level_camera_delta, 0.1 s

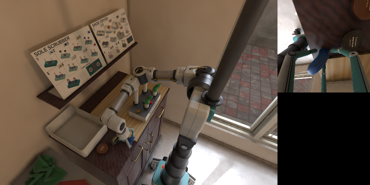R -71 993 539, 17 97 18, -37 -10 92, 54, tips 0 -34 199, 29 17 199, -28 16 199. Base. Camera 1019, 0 69 72, 100 0 0

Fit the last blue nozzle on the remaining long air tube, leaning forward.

R500507500500500500478t500512500i490494500m510494500 B500500500
